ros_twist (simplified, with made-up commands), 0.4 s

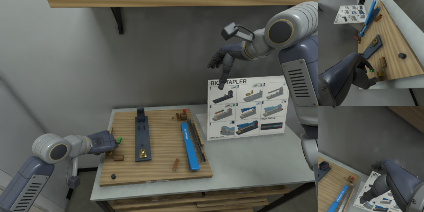R 582 -145 363, 12 20 -97, 98 14 15, 96, tips 15 -12 123, 21 106 124, 4 106 125, -13 107 122, -28 104 102. L 424 252 80, 39 20 -90, -47 88 -1, 15, tips 15 -26 124, 15 -68 125, 6 -43 75, -10 -40 66, -22 -39 60. Base. Camera 117 9 610, 75 7 -66, 10 -100 0

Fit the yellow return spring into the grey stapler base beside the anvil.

right_twist: {linear: {x: 0.001, y: 0.000, z: 0.000}, angular: {x: 0.00, y: 0.00, z: 0.00}}
right_gripper: {position: 0.096}
right_thumb: {thumb_x: 0.000, thumb_y: 0.000, thumb_z: 0.000}
right_index: {index_x: 0.000, index_y: 0.000, index_z: 0.000}
right_middle: {middle_x: 0.000, middle_y: 0.000, middle_z: 0.000}
right_ring: {ring_x: 0.000, ring_y: 0.000, ring_z: 0.000}
right_little: {little_x: 0.000, little_y: 0.000, little_z: 0.000}
left_twist: {linear: {x: 0.000, y: 0.003, z: -0.006}, angular: {x: 0.00, y: 0.00, z: 0.00}}
left_gripper: {position: 0.016}
left_thumb: {thumb_x: 0.000, thumb_y: 0.000, thumb_z: 0.000}
left_index: {index_x: 0.000, index_y: 0.000, index_z: 0.000}
left_middle: {middle_x: 0.000, middle_y: 0.000, middle_z: 0.000}
left_ring: {ring_x: 0.000, ring_y: 0.000, ring_z: 0.000}
left_little: {little_x: 0.000, little_y: 0.000, little_z: 0.000}
cmd_vel: {linear: {x: 0.000, y: 0.000}, angular: {z: 0.000}}
